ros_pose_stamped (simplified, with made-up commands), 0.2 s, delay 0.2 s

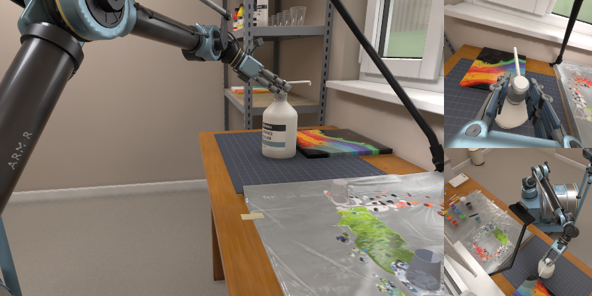R 162 971 234, 60 56 -57, 68 -73 0, 40. Camera 644 48 353, -59 75 -30, 79 62 -2
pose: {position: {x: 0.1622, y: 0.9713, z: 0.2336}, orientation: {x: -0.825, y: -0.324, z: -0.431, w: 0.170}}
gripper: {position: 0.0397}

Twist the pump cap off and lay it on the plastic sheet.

pose: {position: {x: 0.1632, y: 0.9722, z: 0.2335}, orientation: {x: -0.707, y: -0.538, z: -0.364, w: 0.278}}
gripper: {position: 0.0300}
